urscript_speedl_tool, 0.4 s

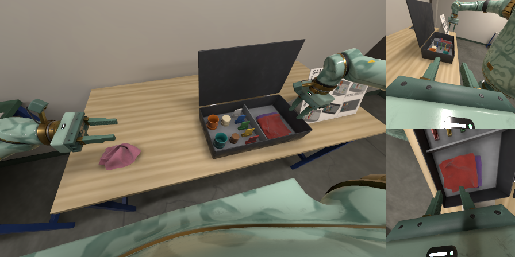R 453 422 383, -1 100 -1, -22 1 98, 40. L -249 324 223, 96 20 21, 22 0 -98, 50. Base. Head -14 55. Camera 604, 0 82 57, 100 0 0

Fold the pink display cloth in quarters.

speedl(in_tool([0.106, 0.000, -0.035, -0.01, 0.41, 0.00]), a=5) # right
rq_move(161) # right
speedl(in_tool([-0.039, -0.019, -0.001, 0.00, -0.41, 0.01]), a=5) # left
rq_move(139) # left
set_base([0.000, 0.000, 0.000])
set_head([0.00, 0.00])
